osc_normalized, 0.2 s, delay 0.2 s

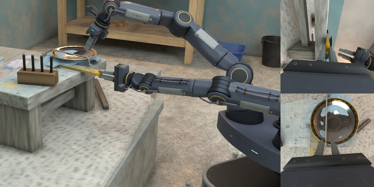R 574 -641 348, 31 -38 -87, -78 -62 -1, 22. L 567 -507 262, 58 -81 -1, 0 0 100, 12. Camera 1256 1070 878, -45 -81 -38, -88 47 4

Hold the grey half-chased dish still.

[-0.001, -0.093, -0.073, -0.012, -0.016, 0.007, 0.60, 0.000, 0.000, 0.000, 0.000, 0.000, 0.000, 1.00]
